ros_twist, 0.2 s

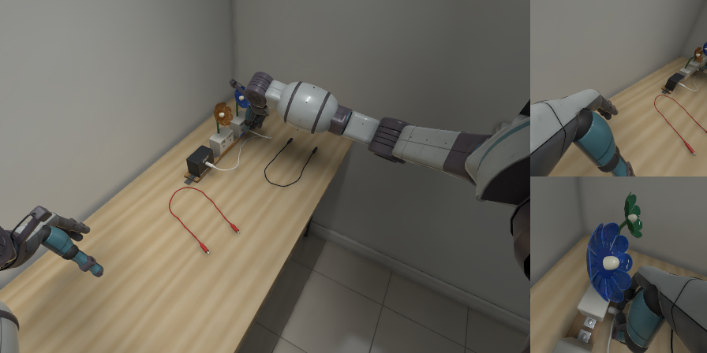R 805 -571 46, 26 27 -93, -5 -95 -30, 0, tips 23 43 133, 27 67 136, 9 56 78. L 803 132 181, -33 -33 -88, -90 38 20, 119, tips 22 14 152, 30 -130 154, 6 -130 154. Base. Camera 309 264 795, 31 -62 -72, -88 -48 4

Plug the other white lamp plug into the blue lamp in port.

right_twist: {linear: {x: 0.003, y: 0.003, z: -0.001}, angular: {x: 0.00, y: 0.00, z: 0.00}}
right_gripper: {position: 0.000}
right_thumb: {thumb_x: 0.000, thumb_y: 0.000, thumb_z: 0.000}
right_index: {index_x: 0.000, index_y: 0.000, index_z: 0.000}
right_middle: {middle_x: 0.000, middle_y: 0.000, middle_z: 0.000}
left_twist: {linear: {x: 0.000, y: 0.000, z: 0.000}, angular: {x: 0.00, y: 0.00, z: 0.00}}
left_gripper: {position: 0.119}
left_thumb: {thumb_x: 0.000, thumb_y: 0.000, thumb_z: 0.000}
left_index: {index_x: 0.000, index_y: 0.000, index_z: 0.000}
left_middle: {middle_x: 0.000, middle_y: 0.000, middle_z: 0.000}
cmd_vel: {linear: {x: 0.000, y: 0.000}, angular: {z: 0.00}}
